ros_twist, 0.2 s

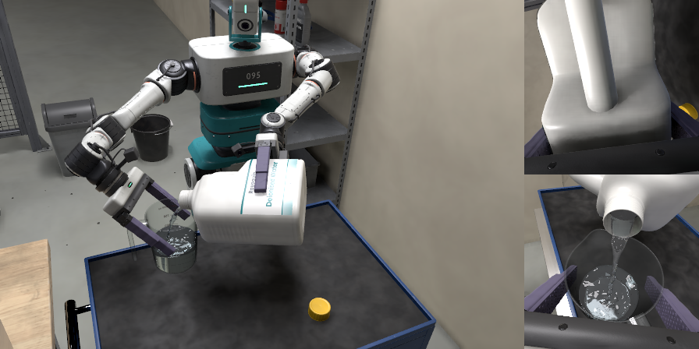R 618 -378 95, 38 64 -67, 86 -51 0, 115. L 739 -213 210, 87 -45 -21, -11 24 -96, 117. Camera 1402 -528 791, -75 35 -56, 39 92 4

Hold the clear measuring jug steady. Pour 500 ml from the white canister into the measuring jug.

right_twist: {linear: {x: 0.000, y: 0.000, z: 0.000}, angular: {x: 0.00, y: 0.00, z: 0.00}}
right_gripper: {position: 0.105}
left_twist: {linear: {x: 0.003, y: 0.006, z: -0.036}, angular: {x: -0.22, y: 0.15, z: 0.04}}
left_gripper: {position: 0.107}
